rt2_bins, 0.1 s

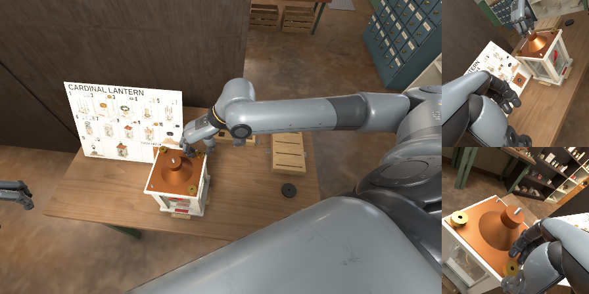R 431 -94 1072, 0 -1 -100, 35 94 -1, 30, tips 17 24 124, 26 70 125, 6 70 125, -13 40 64. L 385 330 1168, 0 1 -100, -50 87 1, 45, tips 17 -16 123, 26 -77 125, 6 -77 125, -13 -40 66. Base. Head -23 57. Camera 114 -27 1595, 50 -21 -84, -39 -92 0

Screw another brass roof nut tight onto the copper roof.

0 128 128 128 128 129 166 175 128 128 128 128 128 128 128 128 128 128 128 128 128 128 128 128 128 128 137 128 128 128 128 128 128 128 128 128 128 128 128 128 128 128 128 128
